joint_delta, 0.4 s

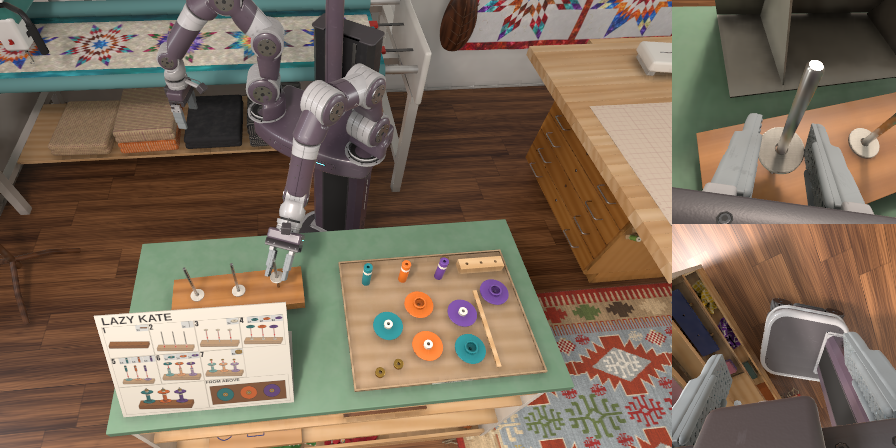R joints 58 -11 36 115 0 40 10, 205 -419 1030, 0 0 -100, -93 -38 0, 94. L joints -12 13 52 98 -147 40 -10, 535 166 964, 79 19 -58, 24 -97 1, 36. Torso joints 732. Base. Camera 993 588 2021, -53 -28 -80, -50 87 2

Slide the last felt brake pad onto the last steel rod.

L501574541442465549545465 B500500500
